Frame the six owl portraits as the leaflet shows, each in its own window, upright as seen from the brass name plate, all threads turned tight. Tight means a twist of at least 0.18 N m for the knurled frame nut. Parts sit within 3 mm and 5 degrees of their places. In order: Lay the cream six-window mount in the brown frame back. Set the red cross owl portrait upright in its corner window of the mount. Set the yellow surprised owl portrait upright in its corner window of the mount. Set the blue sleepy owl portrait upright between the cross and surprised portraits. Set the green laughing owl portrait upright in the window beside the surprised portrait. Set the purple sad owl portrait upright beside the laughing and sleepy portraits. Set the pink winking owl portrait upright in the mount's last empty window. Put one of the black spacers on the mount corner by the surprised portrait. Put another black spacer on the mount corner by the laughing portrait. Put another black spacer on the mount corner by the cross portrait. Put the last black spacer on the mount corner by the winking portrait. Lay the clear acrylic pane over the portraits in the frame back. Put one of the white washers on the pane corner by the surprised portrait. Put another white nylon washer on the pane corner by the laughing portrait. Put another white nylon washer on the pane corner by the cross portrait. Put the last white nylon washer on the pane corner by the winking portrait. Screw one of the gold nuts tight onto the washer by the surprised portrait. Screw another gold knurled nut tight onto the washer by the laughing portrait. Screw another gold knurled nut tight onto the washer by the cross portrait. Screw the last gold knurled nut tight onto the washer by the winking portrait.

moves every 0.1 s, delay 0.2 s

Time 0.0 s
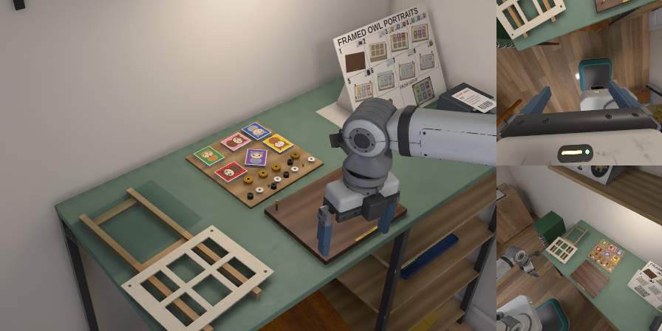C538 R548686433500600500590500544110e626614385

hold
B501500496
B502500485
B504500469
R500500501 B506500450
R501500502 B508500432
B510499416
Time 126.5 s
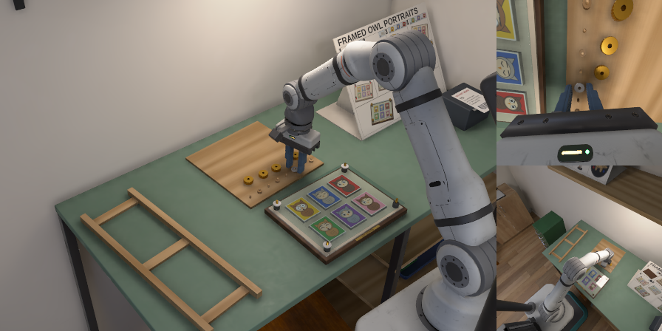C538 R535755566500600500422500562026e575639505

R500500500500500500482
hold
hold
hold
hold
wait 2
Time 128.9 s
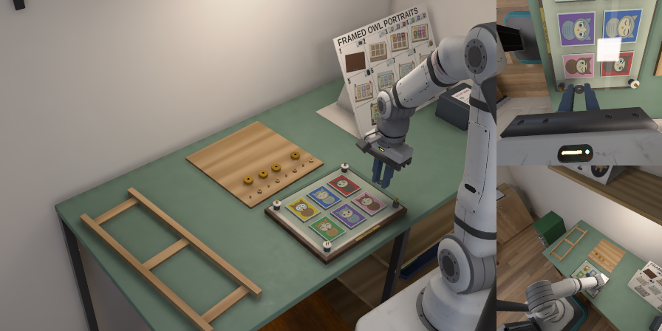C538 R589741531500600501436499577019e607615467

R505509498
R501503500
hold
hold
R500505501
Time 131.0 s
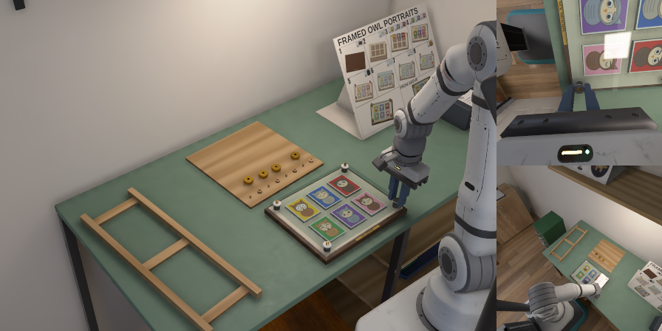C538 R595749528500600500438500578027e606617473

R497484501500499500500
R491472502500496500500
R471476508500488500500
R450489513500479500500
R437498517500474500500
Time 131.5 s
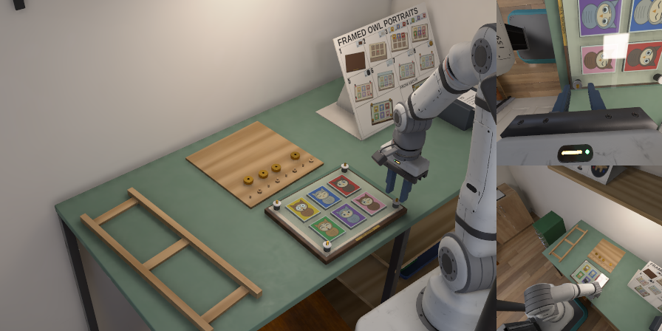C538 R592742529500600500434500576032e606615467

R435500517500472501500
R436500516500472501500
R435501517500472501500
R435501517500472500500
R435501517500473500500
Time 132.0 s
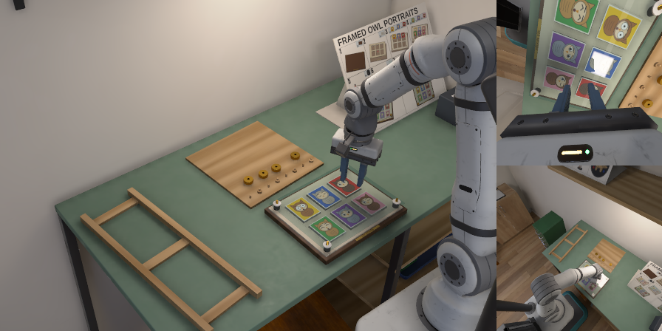C538 R561740538500600500407500538032e593620479

R435501517500473501500
R435501518500472501500
R436500517500472501500
R437501517500473501500
R442505515500475501500
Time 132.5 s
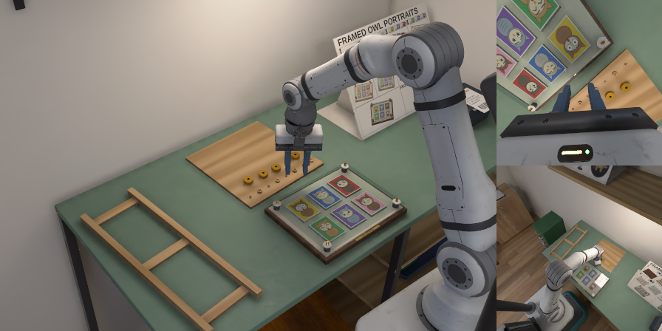C538 R527740547501600500401501489032e575630490

R451511513500479500500
R470518508500487500500
R489521504
R500514501
hold
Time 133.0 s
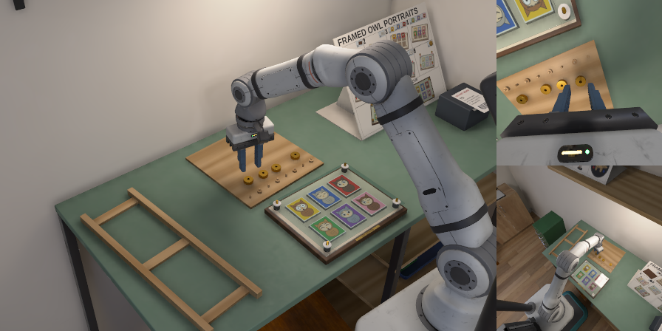C538 R504746554501600500410501456032e561642498

hold
R500500500
R500502500
R500509500
R500517500
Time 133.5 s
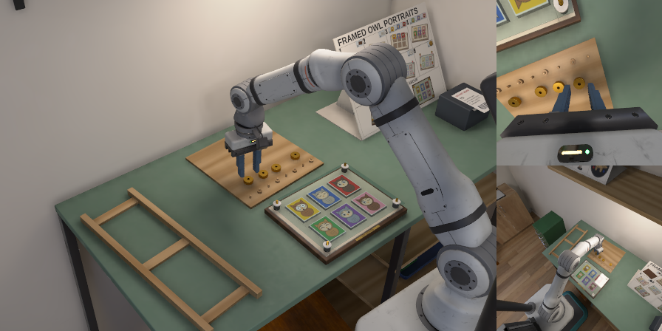C538 R504748554500600500410500456032e561642498

R500519501
R500515501
R501509500
hold
hold
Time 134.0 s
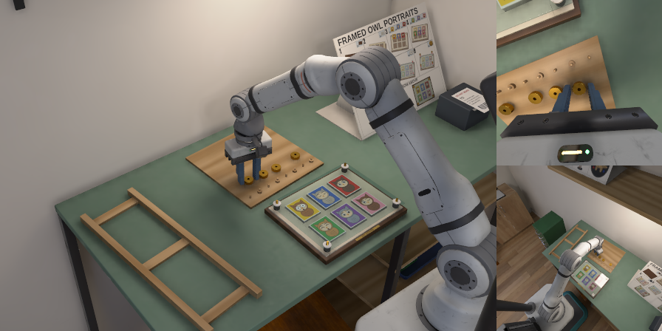C538 R504756554500600500410500456032e559645500

R500500500500500500481
hold
hold
hold
hold
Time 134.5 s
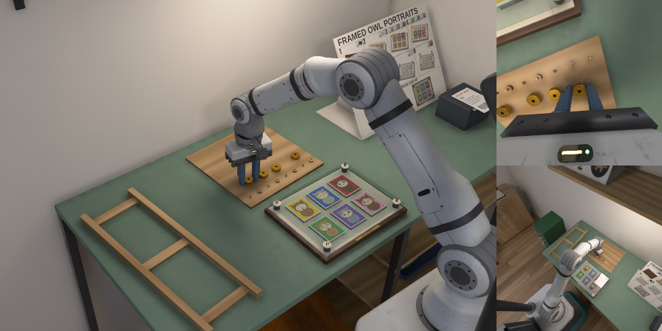C538 R504756554500600500410500456025e559646500

hold
R500484500
R501470498
R508461487500498501500
R517464474500495500500
R525476460500493500500
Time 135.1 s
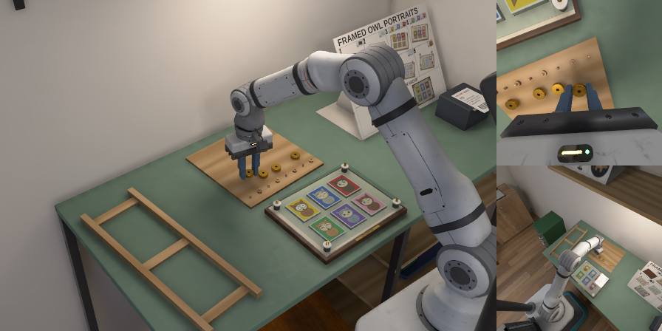C538 R504749553500600500410500456025e560643499

R530490452500491500500
R530499452500491500500
R527501458499492499500
R518506470499495499500
R510510484
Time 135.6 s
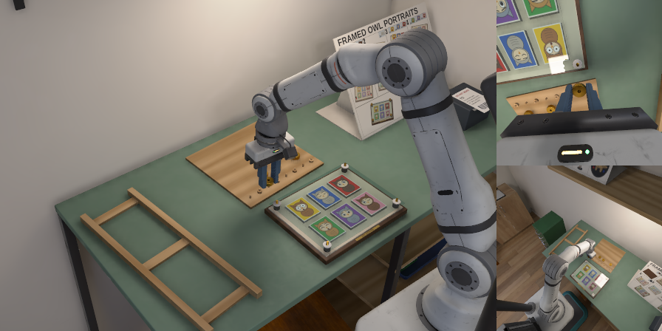C538 R519741530500600501418500443025e575626481

R504508494500499500500
hold
hold
hold
R500504502
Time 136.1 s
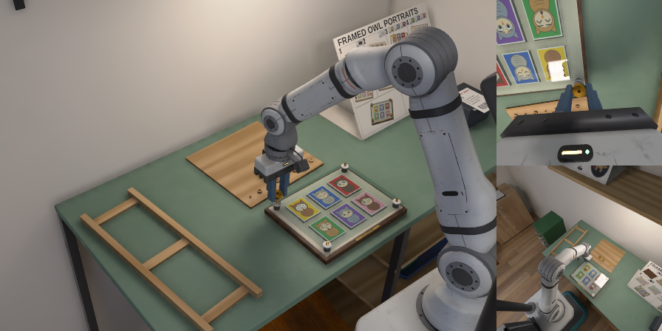C538 R521743525500600500420500441025e576625479

R500508503
R500508502
R500506501
R500505500
R500505500
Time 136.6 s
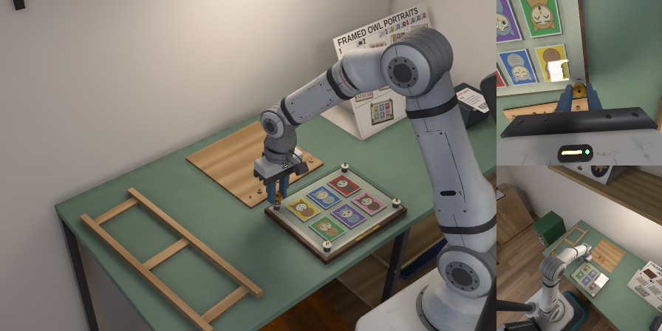C538 R521746526500600500420500441025e574626481

R500503500
hold
hold
R500500500500523500500
R500500500500546500500
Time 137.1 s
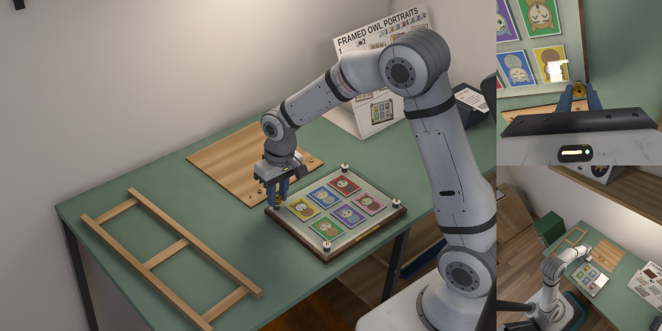C538 R521748526500600500420500441024e573627481

R500500500500557500500
R500500500500557500500
R500500500500558500500
R501500500500558500500
R501500500500558500500
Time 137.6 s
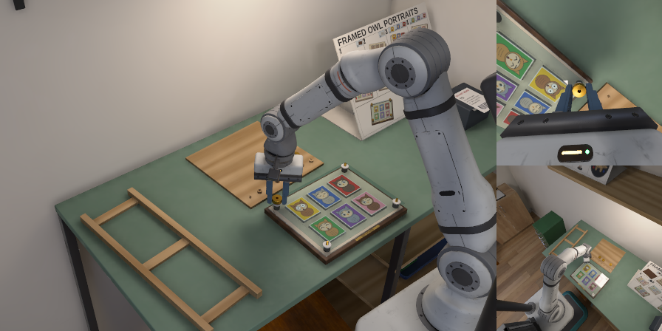C538 R521748526500600500404500529024e573627481

R501499500500558500500
R501499500500558500500
R501500500500558500500
R501499500500558500500
R501499500500558500500
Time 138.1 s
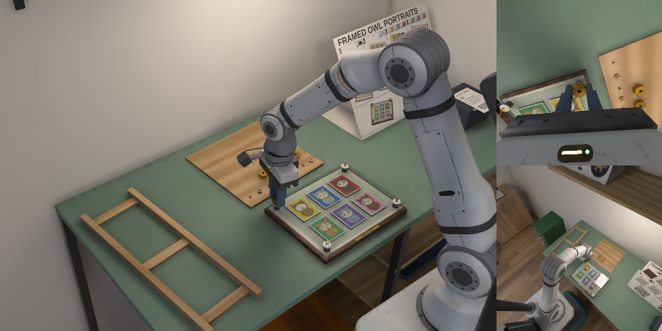C538 R521748526500600500477500597024e573627481

R501499500500558500500
R500499500500558500500
R500499499500558500500
R500499499500558500500
R500499499500558500500
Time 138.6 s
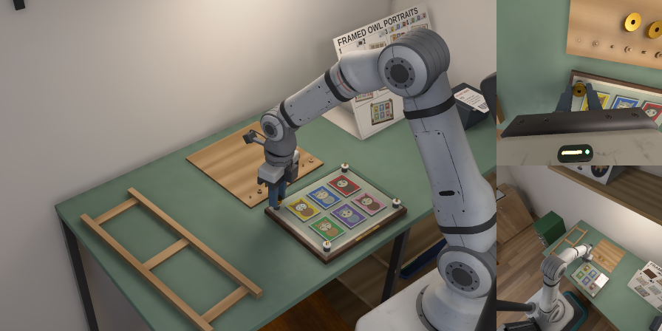C538 R521748526500600500572500570024e573627481

R500499499500558500500
R500499499500558500500
R500499500500557500500
R500499500500557500500
R500499500500558500500
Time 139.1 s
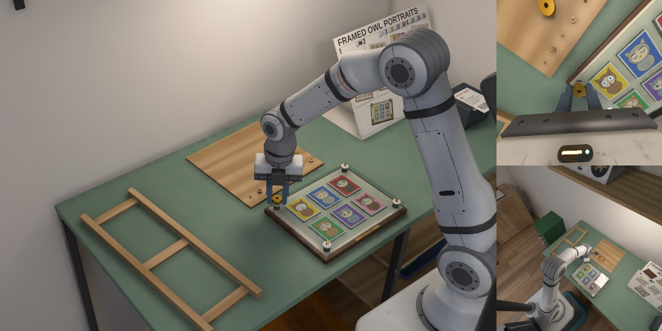C538 R521748526500600500597500474024e573627481

R500499500500558500500
R500499500500558500500
R500499500500558500500
R500500500500554500510
R500499500500535500506
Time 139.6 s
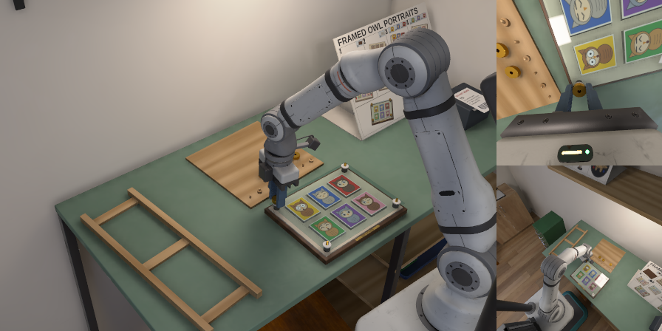C538 R521748526500600500527500404024e573627481

R500499500500514500500
hold
R500500500500496500500
R500500500500475500500
R500500499500452500500
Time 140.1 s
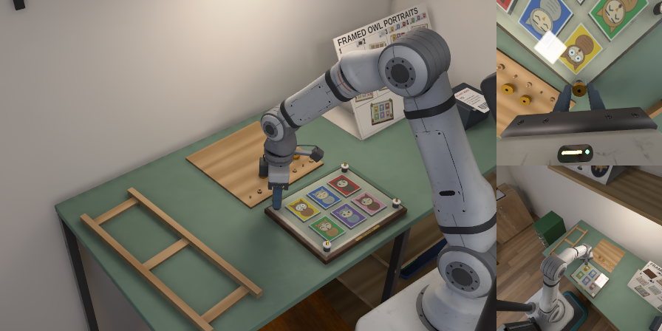C538 R521748526500600500498500400030e573627481

R500500499500440500500
R501500500500438500500
R501500500500437500500
R500500500500437500500
R500500500500438500500
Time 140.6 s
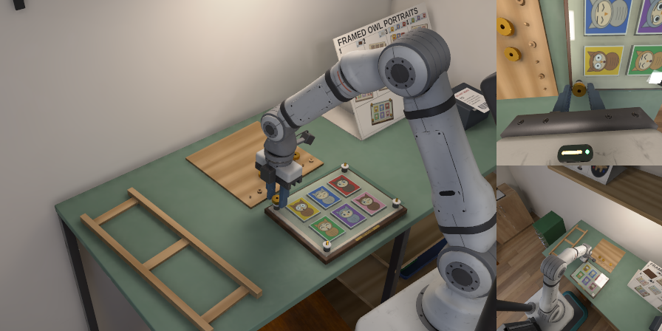C538 R521748526500600500582500443030e573627481

R500500500500438500500
R501500500500437500500
R500500500500437500500
R500500500500437500500
R500500500500438500500
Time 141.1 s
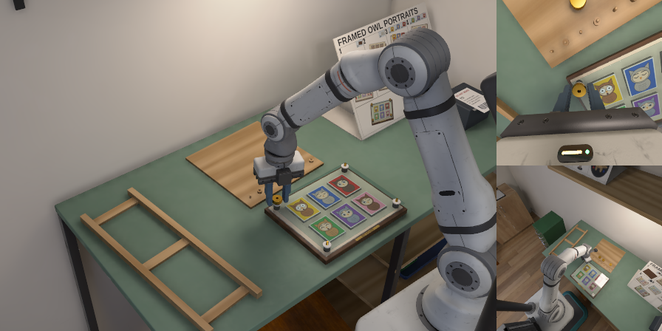C538 R521748526500600500592500540030e573627481

R500499500501438500500
R500499500501437500500
R500500500500437500500
R500500500500437500500
R500500500500438500500
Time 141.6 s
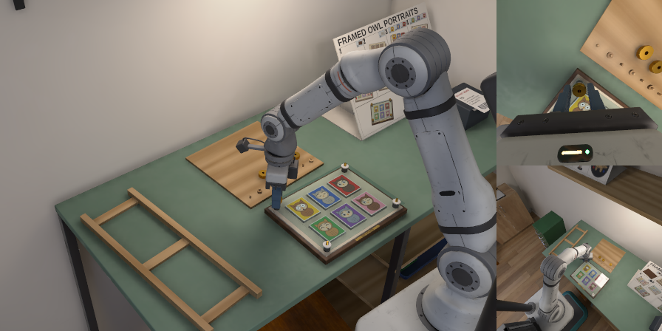C538 R521748526500600500493500600030e573627481

R501499500500438500500
R500500500500437500500
R500500500500437500500
R500500500500437500500
R500499500500438500500
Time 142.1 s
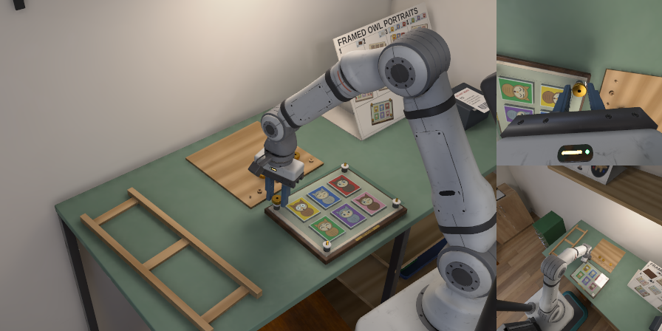C538 R521748526500600500407500537030e573627482

R500500500500438500500
R500500500500442500482
R500500500500462500500
R500499500500485501500
hold
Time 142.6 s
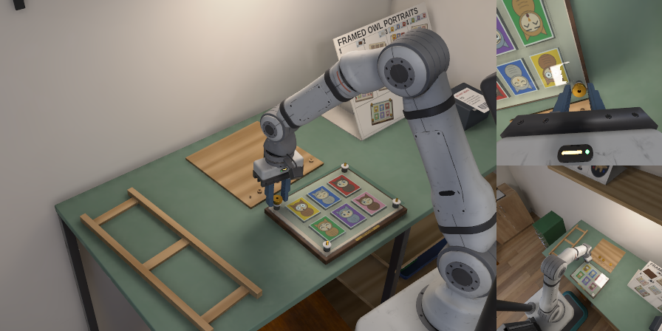C538 R521748526501600500418500443027e573627482

R500500500500504500500
R500500500500525500500
R500500499500548500500
R500500499500560500500
R500500499500562500500
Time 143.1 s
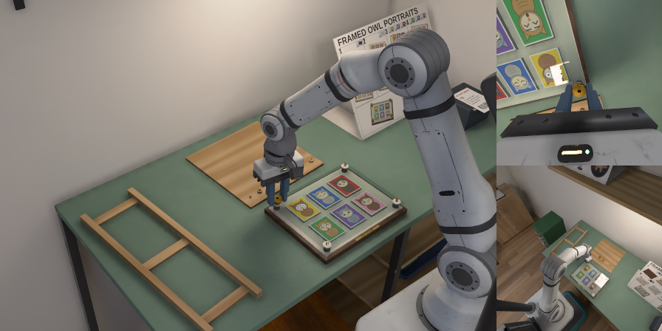C538 R521748526500600500408500461025e573627482

R500500499500563500500
R500500499500563500500
R500500499500562500500
R500500499500562500500
R500500500500563500500
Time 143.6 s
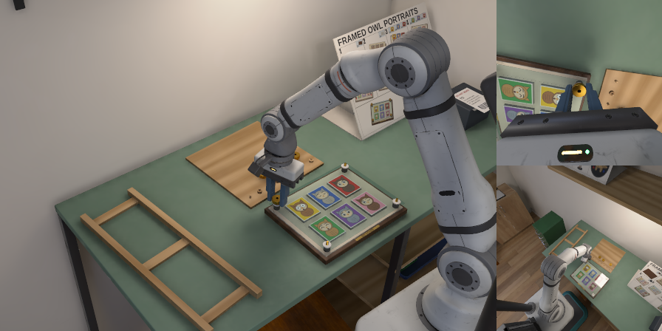C538 R521748526500600500432500574025e573627481

R500500500500563500500
R500500500500563500500
R500500500500563500500
R500500500500563500500
R500500500500562500500
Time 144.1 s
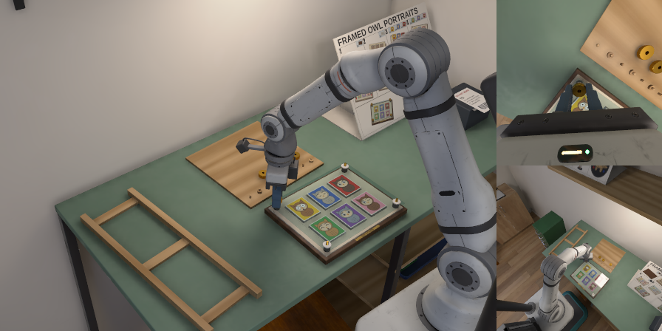C538 R521748526500600500537500593025e573627481

R500500500500562500500
R500500500500563500500
R500500500500563500500
R500500500500563500500
R500500500500562500500
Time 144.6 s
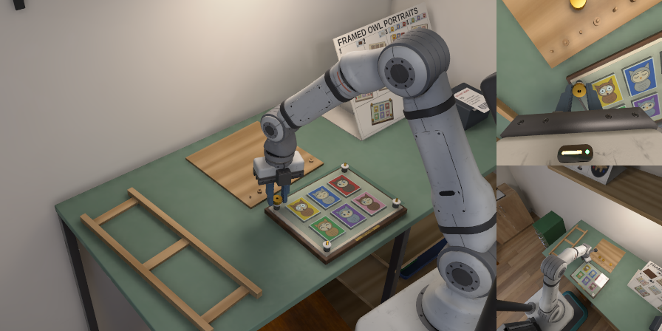C538 R521748526500600500600500507025e573627481

R500500500500562500500
R500500500500563500500
R500500500500563500500
R500500500500563500500
R500500500500559500510
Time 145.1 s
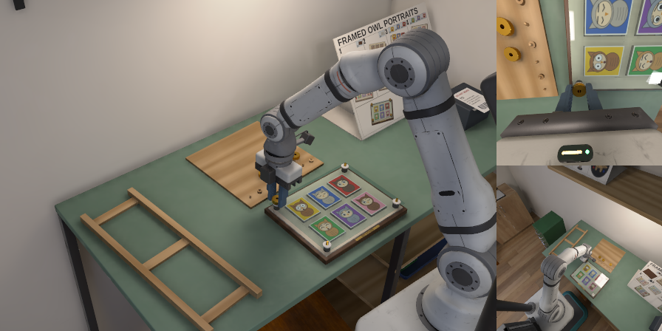C538 R521748526500600500550500413025e573627482

R501500500500538500506
hold
R500499500
R500499500500500500500
hold
